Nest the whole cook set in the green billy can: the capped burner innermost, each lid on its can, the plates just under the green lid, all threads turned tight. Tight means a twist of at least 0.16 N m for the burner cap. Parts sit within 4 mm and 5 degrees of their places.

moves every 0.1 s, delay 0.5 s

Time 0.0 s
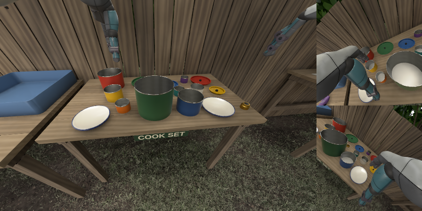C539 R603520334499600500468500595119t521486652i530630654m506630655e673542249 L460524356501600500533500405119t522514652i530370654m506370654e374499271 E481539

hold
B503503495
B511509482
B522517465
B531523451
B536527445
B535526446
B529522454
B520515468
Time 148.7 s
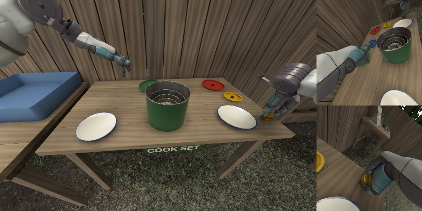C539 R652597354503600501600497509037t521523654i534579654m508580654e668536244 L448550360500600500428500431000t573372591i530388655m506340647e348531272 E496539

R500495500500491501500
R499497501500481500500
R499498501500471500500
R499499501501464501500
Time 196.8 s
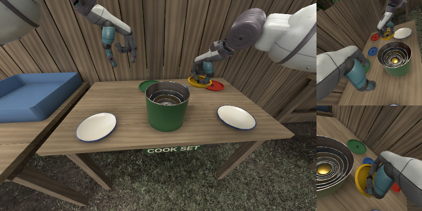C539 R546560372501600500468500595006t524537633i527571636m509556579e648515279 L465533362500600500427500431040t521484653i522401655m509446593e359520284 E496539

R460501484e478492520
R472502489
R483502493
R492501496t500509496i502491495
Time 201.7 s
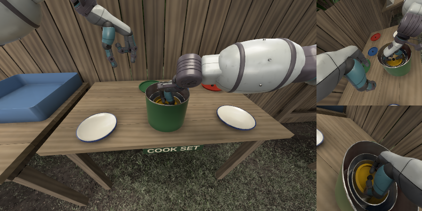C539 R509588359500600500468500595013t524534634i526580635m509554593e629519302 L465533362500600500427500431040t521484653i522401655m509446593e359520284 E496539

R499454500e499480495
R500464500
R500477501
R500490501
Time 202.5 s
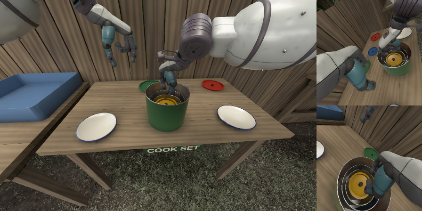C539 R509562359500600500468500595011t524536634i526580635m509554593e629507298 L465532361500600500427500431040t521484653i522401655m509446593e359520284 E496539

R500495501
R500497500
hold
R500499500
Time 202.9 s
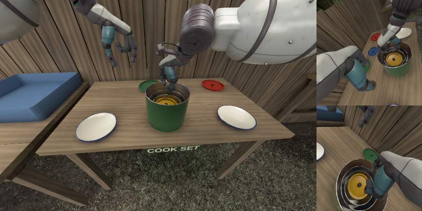C539 R509560359500600500468500595011t524536634i526580635m509554593e629506298 L465532361500600500427500431040t521484653i522401655m509446593e359520284 E496539

hold
hold
hold
R500510500t500498500i500502500
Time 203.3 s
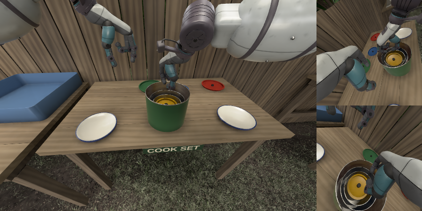C539 R509559359500600500468500595011t524536634i526580635m509554593e629505298 L465532361500600500427500431040t521484653i522401655m509446593e359520284 E496539

R500521500
R501534499e501515504
R501543499e502520505
R500545499e500521506
R500540499500501500500e499520506
R500529499
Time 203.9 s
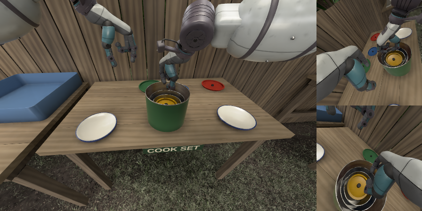C539 R509561359500600499468500595012t524535634i526581635m509554593e629507298 L465532361500600500427500431040t521484653i522401655m509446593e359520284 E496539

R500519500
R500512500
R500509500
hold
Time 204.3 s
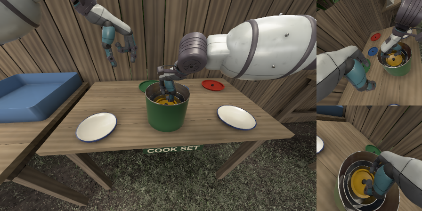C539 R509579359500600499468501595014t524534634i526582635m509554593e629515301 L465532361500600500427500431040t521484653i522401655m509446593e359520284 E496539

Ri499501500
Ri499502500
hold
Rt500502500i500500501
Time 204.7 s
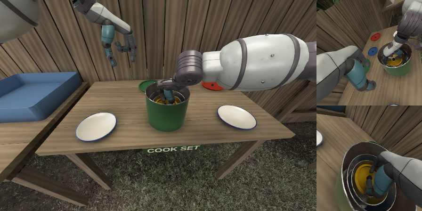C539 R509586359500600500469500595014t524534634i526582635m509554593e629517301 L465532361500600500427500431040t521484653i522401655m509446593e359519284 E496539

Rt500505500i500496501
hold
Ri501495500
Rt500502500i501495500
R501502500t500497500i501495500
Ri500495500
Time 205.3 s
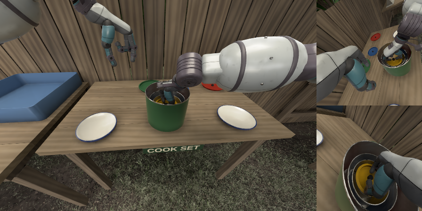C539 R509587359500600500469500595012t524535634i526580635m509554593e629518301 L465532361500600500427500431040t521484653i522401655m509446593e359519284 E496539

Ri500498500
Rt500504499i500498499m500500499
Rm500500497
R500501500t500505499i500498499m500500496
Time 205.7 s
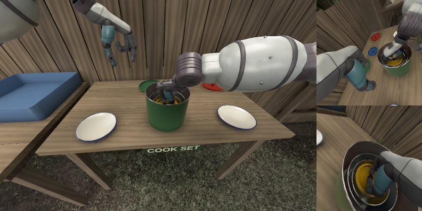C539 R509587359500600499469501595005t524539633i527574635m509554593e629517301 L465532361500600500427500431040t521484653i522401655m509446593e359519284 E496539

Ri501497499m500500496
Rt501505498i501496498m500500496
Ri501495498m500500497
Rt501507498i501494497m500500497
hold
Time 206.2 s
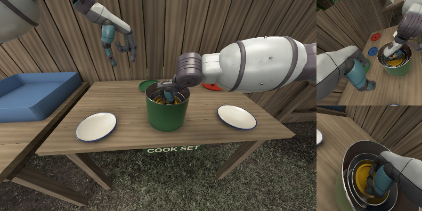C539 R509587359500600499469501595005t524538633i527573635m509554591e629518301 L465532361500600500427500431040t521484653i522401655m509446593e359519284 E496539

R500500500t501508498i501493497m500500497
R500498500
R501498499
R501499498t501509496i502491495m500501498
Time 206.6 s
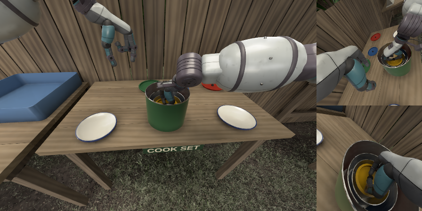C539 R509587359500600500469500595005t524538633i527573635m509554585e629518301 L465532361500600500427500431040t521484653i522401655m509446593e359519284 E496539

Rt501510496i502489495m500501498
hold
R500501500t501511495i502489494m500500498
R500502500
R500502500
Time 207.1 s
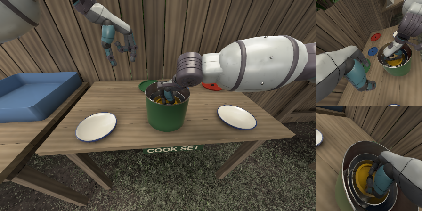C539 R509587358500600500469500595005t524539634i527573636m509554583e629517301 L465532361500600500427500431040t521484653i522401655m509446593e359519284 E496539

hold
hold
Rt500506498i500494497
Rt500501500i500499500
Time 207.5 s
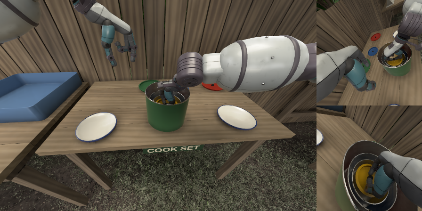C539 R509587358500600500469500595005t524539634i527573636m509555580e629517301 L465532361500600500427500431040t521484653i522401655m509446593e359519284 E496539

Rt500499500i500501500
hold
Rt500498500i500502500
Rt500498500
Rt500494500i499505500m500500501
Rt500493500i499507499m500499506
Rm500500507
Rt500495501i499505500m500500508
Rt500498500m500500508
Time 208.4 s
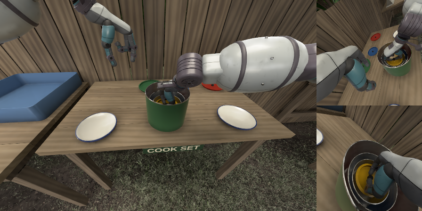C539 R509587358500600500469500595007t524538633i527575636m509555580e629517301 L465532361500600500427500431040t521484653i522401655m509446593e359519284 E496539

Rt500500501i499501500
Rt500502500i500498500m500500502
Rt501506498i501495498m500500497
Rt501509497i501492497
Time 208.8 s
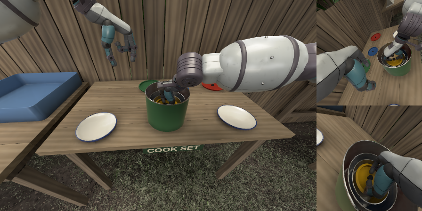C539 R509587358500600499469501595015t524532633i527580635m509555587e629517301 L465532361500600500427500431040t521484653i522401655m509446593e359519284 E496539

R500496500t500502500i500503501m500500502
R500487500t500500501i499506502m500500503
R500474500t499498502e503491496
R500461500i499502501e502486495
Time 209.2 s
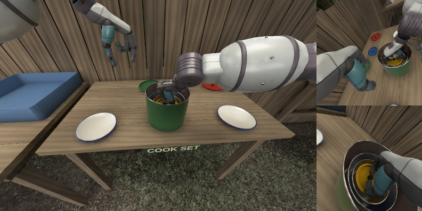C539 R509587358500600499469501595012t524534633i526578634m509554591e629517301 L465532361500600500427500431040t521484653i522401655m509446593e359519284 E496539

R500454500e500479494
R500454501t500499500e499478494
R500462501e498484496
R500477500
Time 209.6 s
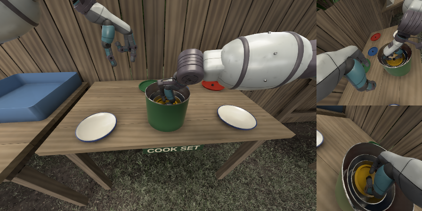C539 R509582358500600500469500595011t524536633i526581635m509554592e630515300 L465532361500600500427500431040t521484653i522401655m509446593e359519283 E496539

hold
hold
R500500500
R500497500
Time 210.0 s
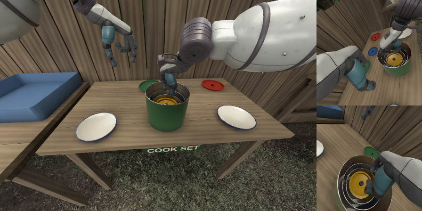C539 R509563358500600500469500595012t524536633i526581636m509554592e630507298 L465532361500600500427500431040t521484653i522401655m509446593e359520284 E496539

R500494501
R500494501
hold
R500499500
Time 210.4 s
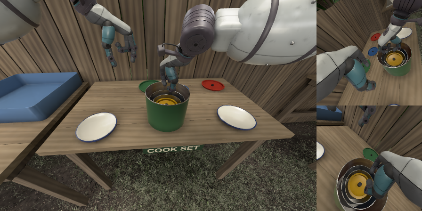C539 R509561358500600499469501595012t524535633i526581636m509554592e629506298 L465532361500600500427500431040t521484653i522401655m509446593e359520284 E496539

hold
hold
hold
R503499508500499500500t500498500i500502500
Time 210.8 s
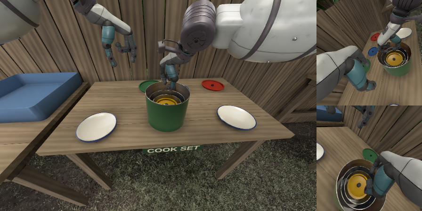C539 R509559358500600500469500595012t524535633i526581636m509554592e629505297 L465532361500600500427500431040t521484653i522401655m509446593e359520284 E496539

R507499518500498500500
R513500530500497500500e504509500
R517501539500496500500
R520501545501495500500
R521502547501495500500e500509503
R520508547501496500500e500515505
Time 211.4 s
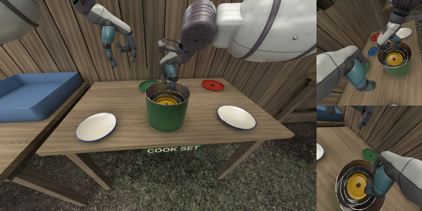C539 R510558361500600500468500595013t524535633i526582636m509554592e630506297 L465532361500600500427500431040t521484653i522401655m509446593e359520284 E496539

R519515545500496501500
R518524542500496500500
R517529539501496500500
R517533537501496500500
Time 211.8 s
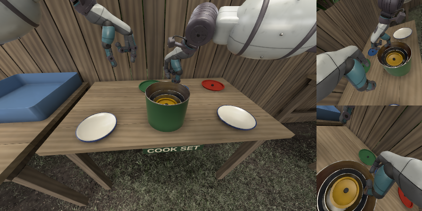C539 R518559378500600500462501592015t524534633i526583636m509554592e630510298 L465532361500600500427500431040t521484653i522401655m509446593e359520284 E496539

R517534537501496500500e493523509
R516534537501496500500
R516534537501497500500
R516533538501497500500
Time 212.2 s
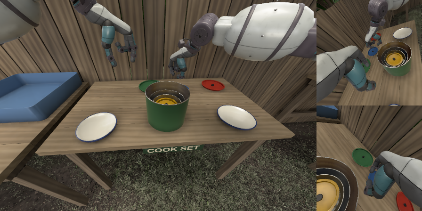C539 R526566397500600499456501590015t524534633i526583636m509554592e628516302 L465532361500600500427500431040t521484653i522401655m509446593e359519284 E496539

R515533536501496500500
R514530533501497500500e485523512
R512526529501497500500
R509519520
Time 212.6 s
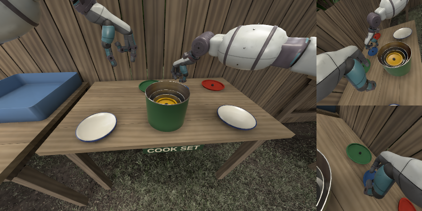C539 R533580413500600499450501587015t524534633i526583636m509554592e624524307 L465532361500600500427500431040t521484653i522401655m509446593e359519284 E496539

R505512511501499500500
R502505506
R501502503
R500501501
